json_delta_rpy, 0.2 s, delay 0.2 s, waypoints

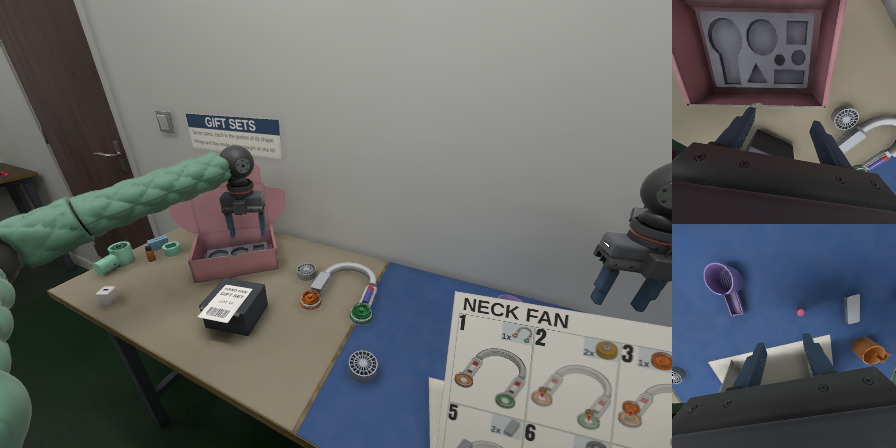R 698 -280 198, 1 0 -100, 10 -99 0, 50. L 719 558 147, 0 0 -100, 45 -89 0, 76. Base. Camera 146 37 552, 82 34 -46, 38 -92 0

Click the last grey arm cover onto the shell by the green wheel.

{"right": {"position": {"x": -12.5, "y": -104.0, "z": 2.8}, "rotation": {"roll": -0.2, "pitch": 0.3, "yaw": -4.2}}, "left": {"position": {"x": 0.6, "y": 0.1, "z": -0.1}}, "base": {"forward": 0.3, "left": 0.3, "turn_left": 0.0}}
